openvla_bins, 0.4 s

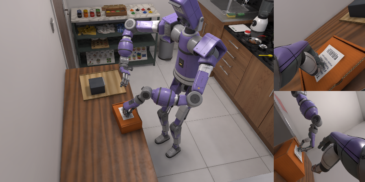R -97 -42 1546, -27 95 -15, 42 -3 -91, 59, tips 15 10 124, 21 84 126, 4 84 125, -12 85 121. L -59 151 1470, -7 74 67, 99 -5 16, 0, tips 13 -41 121, 22 -48 125, 4 -49 124, -13 -51 122. Base. Camera 2030, 2 -74 -67

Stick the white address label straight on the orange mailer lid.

133 113 132 128 128 128 158 128 128 128 128 128 128 128 128 128 128 128 128 119 112 145 128 128 128 0 128 128 128 128 128 128 128 128 128 128 128 128 128 128 128
